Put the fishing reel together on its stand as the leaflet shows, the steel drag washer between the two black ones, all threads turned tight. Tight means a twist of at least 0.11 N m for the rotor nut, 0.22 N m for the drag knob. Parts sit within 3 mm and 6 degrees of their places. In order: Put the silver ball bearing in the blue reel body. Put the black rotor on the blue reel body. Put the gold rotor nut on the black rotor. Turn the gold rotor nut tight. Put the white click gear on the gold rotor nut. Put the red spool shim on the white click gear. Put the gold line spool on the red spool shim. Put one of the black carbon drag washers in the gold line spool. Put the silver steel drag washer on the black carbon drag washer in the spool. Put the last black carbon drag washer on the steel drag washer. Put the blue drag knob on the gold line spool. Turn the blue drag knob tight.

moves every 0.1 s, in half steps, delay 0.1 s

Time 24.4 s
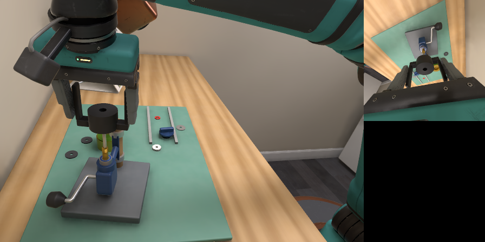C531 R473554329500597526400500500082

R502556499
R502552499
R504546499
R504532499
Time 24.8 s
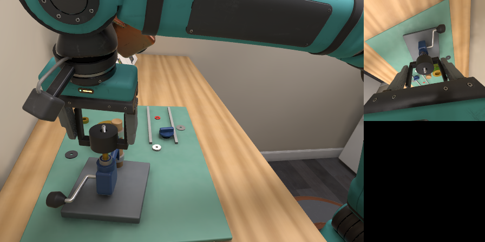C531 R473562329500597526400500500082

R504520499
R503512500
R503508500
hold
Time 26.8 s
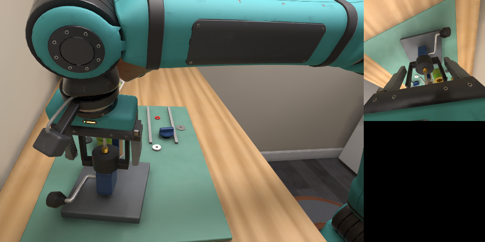C531 R473572329500596526400500500097

R502462490
R503432482
R502408480500500500496
R497396487497498500500
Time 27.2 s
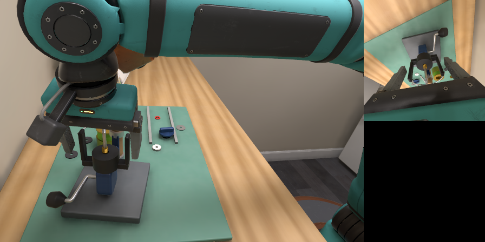C531 R473564326500596526400500500093

R487400506495496497494
R472438545493490495500
R458486580491484492493
R450524608489482493500
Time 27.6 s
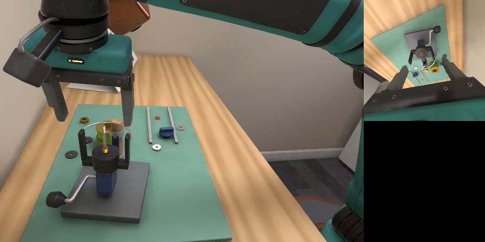C531 R470552329500597524400501496079

R447542619488480495493
R448548621488480495500
R449548619489480496494
R448550618489482496500
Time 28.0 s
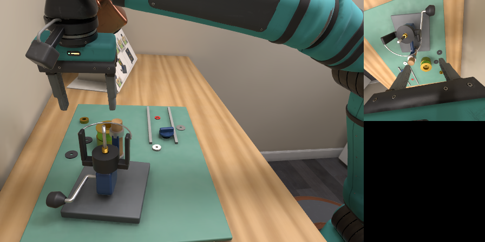C531 R460560351502599516402505483067

R448550618489482499493
R448550618489480499500
R451548618489480499493
R448548618488480502500
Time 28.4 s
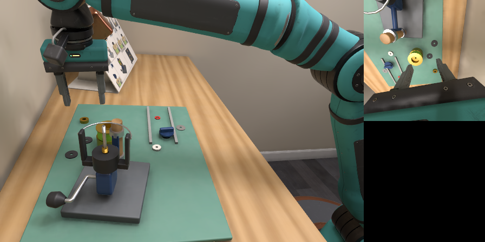C531 R452567368502599510404505473052

R448548618488482502494
R448548618490482503500
R451554612490482503490
R462570591493486504500
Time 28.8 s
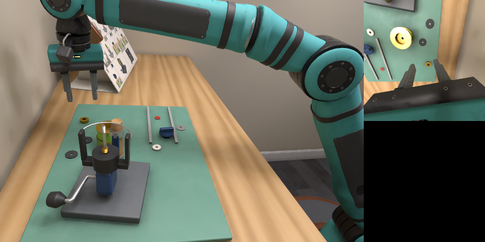C531 R443576387501600503407502463037

R475584560494490502497
R489582530
R498564513
R503536503
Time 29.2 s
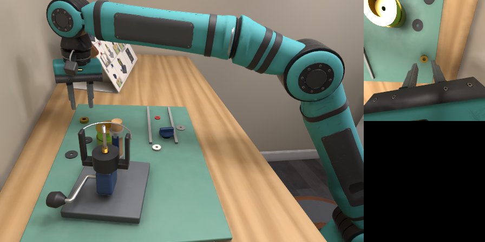C531 R438590397500600500410500457034

R503514500
hold
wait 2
R502504499
R502514499500502500500
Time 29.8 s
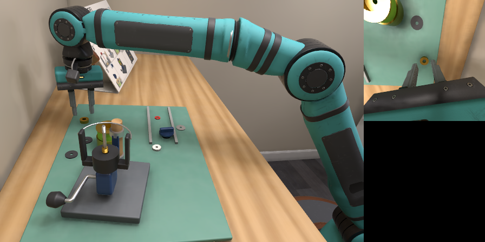C531 R438593398500600500410500457034

R503524497
R504530499
R504526499500502500500
R503520500
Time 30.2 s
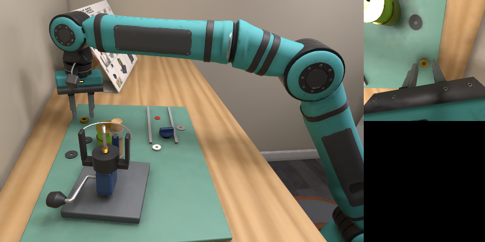C531 R438597398500600500409500458034

R503510500
R503504500
hold
hold
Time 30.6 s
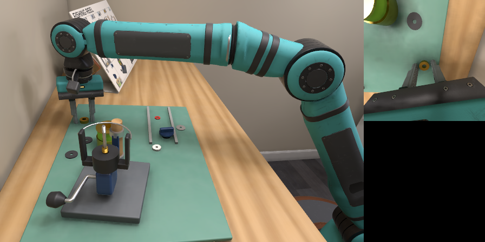C531 R438600398500600500409500459034

R502498499500500500494
hold
R502496499500500500494
hold
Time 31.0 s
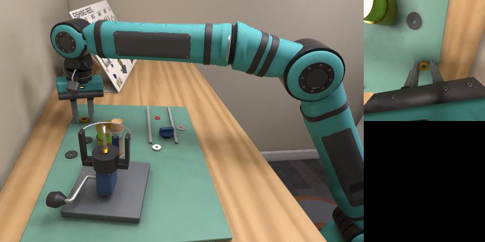C531 R438600398500600500409500459024

R503496500501500502494
hold
R504496499500500500494
R504496499500500500500
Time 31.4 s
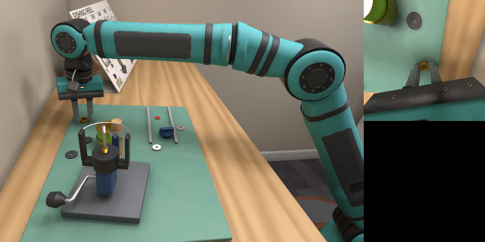C531 R438600398500600500409500459023

hold
hold
R502496499
R502496499500500500504
R502494499
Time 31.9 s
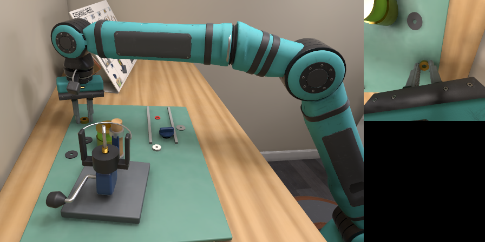C531 R438600398500600500409500459023

R503482500500494500500
R504464499500486500500
R509436492500474500500
R517416483500464500500
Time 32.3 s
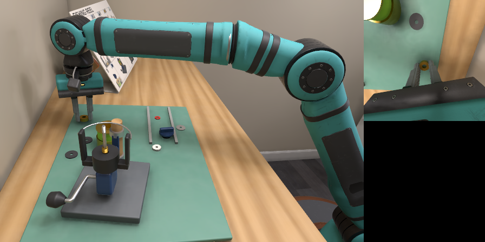C531 R439597398500600500411500455022

R530408467500458500500
R542412454500456500500
R555424438500454500500
R564432424500454500500
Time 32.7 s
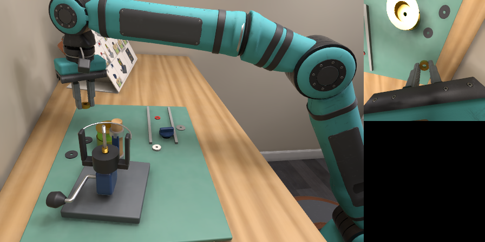C531 R443583392500600500424500435022

R571438413498454501500
R572440409498454501500
R571442408498454501500
R565444407500454500500
